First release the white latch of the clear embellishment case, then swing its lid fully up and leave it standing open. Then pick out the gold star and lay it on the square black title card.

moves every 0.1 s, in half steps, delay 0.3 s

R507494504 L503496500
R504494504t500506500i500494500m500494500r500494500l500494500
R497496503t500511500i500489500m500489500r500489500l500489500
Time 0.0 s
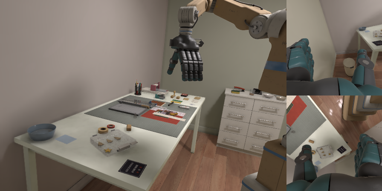C514 R548526482500600501543500410157t500404681i543593684m514593684r486593684l457593684e594429543 L553561296404510525527525593157t500597680i543407683m514407683r486407683l457407683e689543321

R497496500t500511500i500489500m500489500r500489500l500489500
R500494500t500510499i500489500m500489500r500489500l500489500
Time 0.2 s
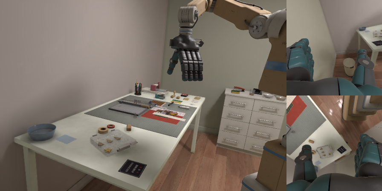C514 R547526482500600501543501410157t500405681i543592684m514592684r486592684l457592684e594426542 L553561296404510525527525593157t500597680i543407683m514407683r486407683l457407683e689543321

Rt500509499i500489500m500489500r500489500l500489500 L503498500
Rt500510499i500489499m500489499r500489499l500489499
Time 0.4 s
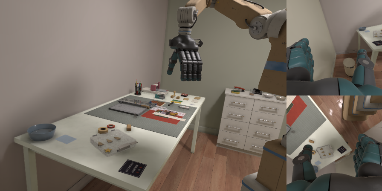C514 R547526482501600501543501410146t500412681i543584684m514584684r486584684l457584684e593419537 L553561296404510525527525593157t500597680i543407683m514407683r486407683l457407683e689543321

Rt500510499i500490499m500490499r500490499l500490499
Rt500510500i500489500m500489500r500489500l500489500
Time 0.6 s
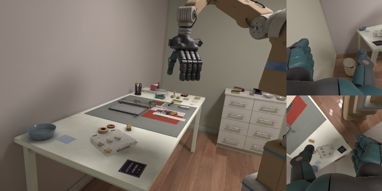C514 R546526481500600501543501410135t500417681i543578684m514578684r486578684l457578684e593419536 L553561296404510525527525593157t500597680i543407683m514407683r486407683l457407683e689543321

Rt500511500i500488500m500488500r500488500l500488500
Rt500511500i500488500m500488500r500488500l500488500
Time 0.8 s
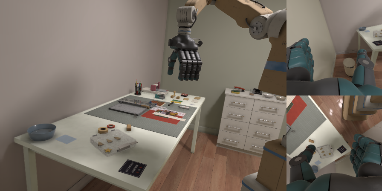C514 R546526481500600501543500410122t500423681i543571683m514571683r486571683l457571683e593419536 L554561296404510525527525593157t500597680i543407683m514407683r486407683l457407683e689543321

Rt500511500i500488500m500488500r500488500l500488500
Rt500511500i500488500m500488500r500488500l500488500
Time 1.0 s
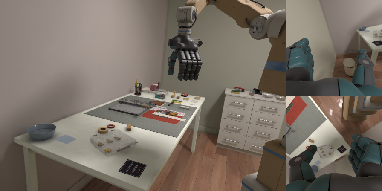C514 R546526481500600501543500410108t500429681i543563684m514563684r486563684l457563684e593419536 L554561296404510525527525593157t500597680i543407683m514407683r486407683l457407683e689543321

Rt500511500i500488500m500488500r500488500l500488500
R508496500499502501500t500511500i500488500m500488500r500488500l500488500
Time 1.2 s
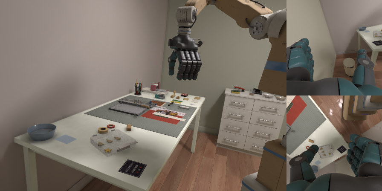C514 R546526481500600501543500410098t500434681i543558683m514558683r486558683l457558683e593419536 L553561296404510525527525593157t500597680i543407683m514407683r486407683l457407683e689543321

R510498493494504500500t500511500i500495500m500495500r500495500l500495500
R512500481489508497500t500511500i500495500m500495500r500495500l500495500
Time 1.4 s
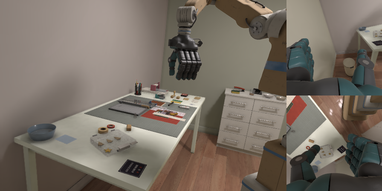C514 R546526481500600501543500410083t500440681i543549684m514549684r486549684l457549684e593419536 L553561296404510525527525593157t500597680i543407683m514407683r486407683l457407683e689543321

R514500468482512495500t500511500i500496500m500496500r500496500l500496500
R517500454475516494500t500504500
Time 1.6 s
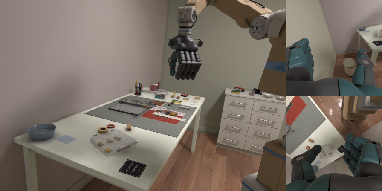C514 R547527480501600498541498409074t500446681i543545684m514545684r486545684l457545684e593420537 L553561296404510525527525593157t500597680i543407683m514407683r486407683l457407683e689543321

R518498444470522492500i500498500m500498500r500498500l500498500
R516494435466528491500t500501500
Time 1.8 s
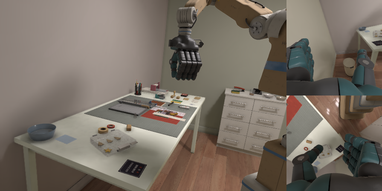C514 R548527475502599490536490407066t500451681i543543684m514543684r486543684l457543684e593419537 L553561296404510525527525593157t500597680i543407683m514407683r486407683l457407683e689543321

R510488427461532490500t500509498i500496499m500496499r500496499l500496499
R501482419454538489500t500502500i500499500m500499500r500499500l500499500
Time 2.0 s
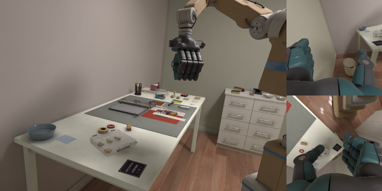C514 R549528468504598479527479406064t500452681i543542684m514542684r486542684l457542684e593421537 L553561296404510525527525593157t500597680i543407683m514407683r486407683l457407683e689543321

R489472419451544489500t500504500i500499500m500499500r500499500l500499500
R475462419449550487500t500500501i500502500m500502500r500502500l500502500e498518513
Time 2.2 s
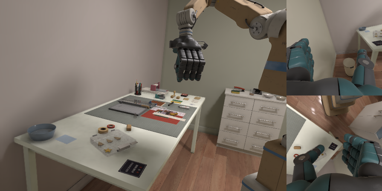C514 R549527461504595468518468407063t500453681i543541684m514541684r486541684l457541684e593422538 L553561296404510525527525593157t500597680i543407683m514407683r486407683l457407683e689543321

R460448423445554489500i500501500m500501500r500501500l500501500e500522511
R441436432442558491500e502536523
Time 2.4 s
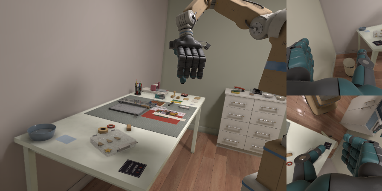C514 R548525452502588452502452412059t500455680i543540683m514540683r486540683l457540683e592425540 L553561296404510525527525593157t500597680i543407683m514407683r486407683l457407683e689543321

R428426447441560496500e506552533
R417418465441560498500t500500499e508562534
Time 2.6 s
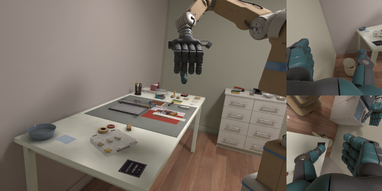C514 R543520443494577436483437425060t500455681i543541683m514541683r486541683l457541683e592427541 L553561296404510525527525593157t500597680i543407683m514407683r486407683l457407683e689543321

R411414485442560500500
R408416507445564497500
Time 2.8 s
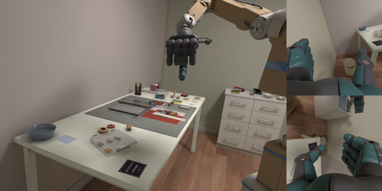C514 R535512436480563425466423445060t500455681i543541683m514541683r486541683l457541683e593431544 L554561296404510525527525593157t500597680i543407683m514407683r486407683l457407683e689543321

R412428529448564494500
R417446549452564490500e506586527
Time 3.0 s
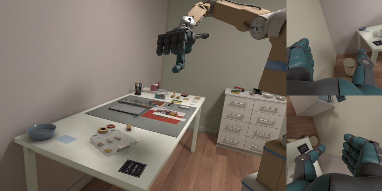C514 R524504433463546420456415471060t500455680i543541683m514541683r486541683l457541683e594437547 L553561296404510525527525593157t500597680i543407683m514407683r486407683l457407683e689543321

R425468566458566485500e508590523
R440492576465564478500e504586516
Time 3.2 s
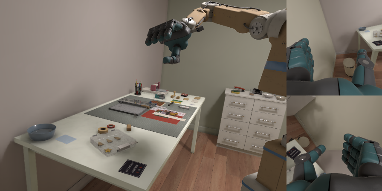C514 R511495437441530425450414505060t500455680i543541683m514541683r486541683l457541683e594444550 L553561296404510525527525593157t500597680i543407683m514407683r486407683l457407683e689543321

R457516580471560472500e504582510
R471534580477556470500e500580503
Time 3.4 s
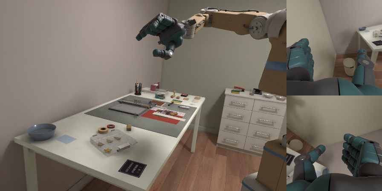C514 R504493442429525434448418524060t500455680i543541683m514541683r486541683l457541683e595453552 L553561296404510525527525593157t500597680i543407683m514407683r486407683l457407683e689543321

R487546573482552467500
R500552566487546466500
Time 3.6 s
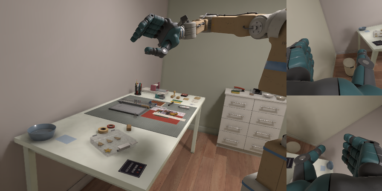C514 R498495451419527448448427545060t500455680i543541683m514541683r486541683l457541683e595461553 L553561296404510525527525593157t500597680i543407683m514407683r486407683l457407683e689543321

R511556555491540464500
R519554546495534463500
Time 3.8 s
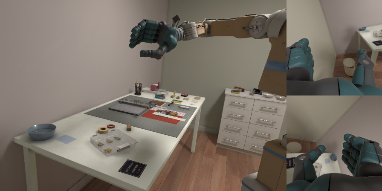C514 R495500459414534463450437560060t500455680i543541683m514541683r486541683l457541683e595467554 L553561296404510525527525593157t500597680i543407683m514407683r486407683l457407683e689543321

R526552536500528462500
R530546529502524465500
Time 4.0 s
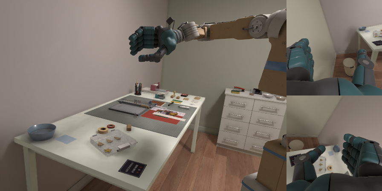C514 R496509466415547477452449571060t500455680i543541683m514541683r486541683l457541683e595473553 L553561296404510525527525593157t500597680i543407683m514407683r486407683l457407683e689543321

R536540521502518468500
R539534515502514468500
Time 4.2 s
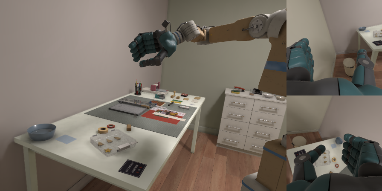C514 R498513469418555483453454575060t500455680i543541683m514541683r486541683l457541683e594478552 L553561296404510525527525593157t500597680i543407683m514407683r486407683l457407683e689543321

R539528510504510472500
R538524505503506475500
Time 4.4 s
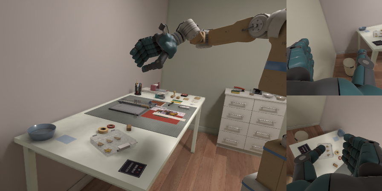C514 R503520472427567490453460579060t500455680i543541683m514541683r486541683l457541683e592482550 L553561296404510525527525593157t500597680i543407683m514407683r486407683l457407683e689543321

R534516504503504477500
R527510502503502483500
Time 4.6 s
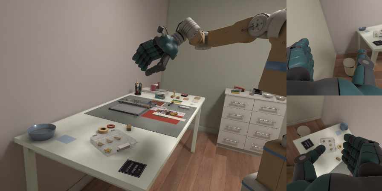C514 R507523473434574493452465580060t500455680i543541683m514541683r486541683l457541683e591484549 L553561296404510525527525593157t500597680i543407683m514407683r486407683l457407683e689543321

R520506501503500489500
R514502503502500493500
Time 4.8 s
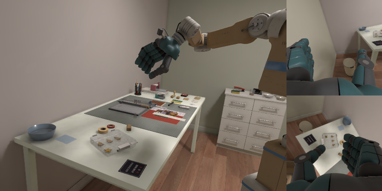C514 R510525473439579494450468580060t500455680i543541683m514541683r486541683l457541683e590486548 L553561296404510525527525593157t500597680i543407683m514407683r486407683l457407683e689543321

R508498503
R504496502
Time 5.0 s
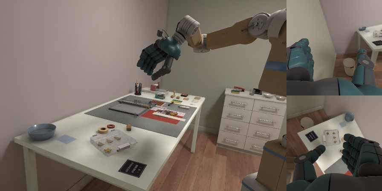C514 R511527473442582495449469580060t500455680i543541683m514541683r486541683l457541683e589488547 L553561296404510525527525593157t500597680i543407683m514407683r486407683l457407683e689543321

hold
hold
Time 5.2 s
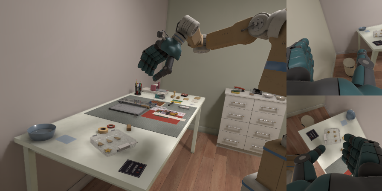C514 R512527473443582495449469580060t500455680i543541683m514541683r486541683l457541683e589487547 L553561296404510525527525593157t500597680i543407683m514407683r486407683l457407683e689543321

hold
hold
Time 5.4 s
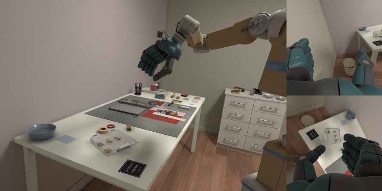C514 R512527473443582495449469580060t500455680i543541683m514541683r486541683l457541683e589488547 L553561296404510525527525593157t500597680i543407683m514407683r486407683l457407683e689543321

R504494502
R507492502
R507492502
hold
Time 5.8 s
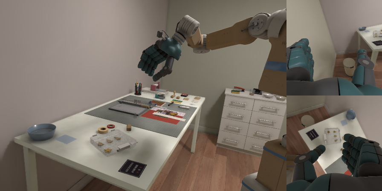C514 R512527473443582495449469580060t500455680i543541683m514541683r486541683l457541683e589487547 L553561296404510525527525593157t500597680i543407683m514407683r486407683l457407683e689543321

hold
hold
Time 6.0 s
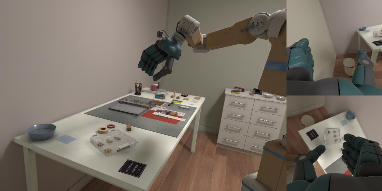C514 R512526473443582495449469580060t500455680i543541683m514541683r486541683l457541683e589486547 L553561296404510525527525593157t500597680i543407683m514407683r486407683l457407683e689543321

R504498502
R504500502
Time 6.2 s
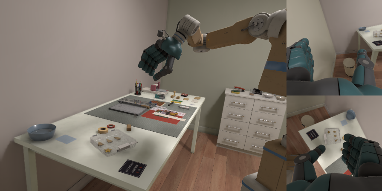C514 R512526473443582495449469580060t500455680i543541683m514541683r486541683l457541683e589486547 L553561296404510525527525593157t500597680i543407683m514407683r486407683l457407683e689543321

R504506502e497522494 L501496499e496510496
R504510502e496526496 Le499516493
R504514502e496530496 Le500518492
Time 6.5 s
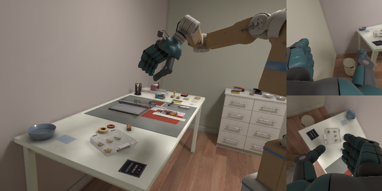C514 R512527473443582495449469580060t500455680i543541683m514541683r486541683l457541683e589487547 L553561296404510525527525593157t500597680i543407683m514407683r486407683l457407683e689543321

R504516502e497534494 Le500518492
R504522502e497540494 L504496499e500522492
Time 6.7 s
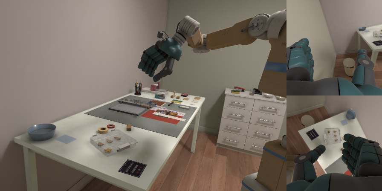C514 R512529473443582495449469580060t500455680i543541683m514541683r486541683l457541683e589488547 L553561296404510525527525593157t500597680i543407683m514407683r486407683l457407683e689545320

R504526502e497544494 Le502526490
R503530503e496544496 L503494500e502528487
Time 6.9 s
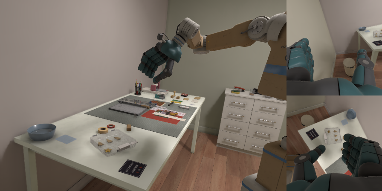C514 R512531473443582495449469580060t500455680i543541683m514541683r486541683l457541683e589490548 L553561296404510525527525593157t500597680i543407683m514407683r486407683l457407683e690547319

R504532502e496546496 Le500530486
R504536502e496548496 Le500530486
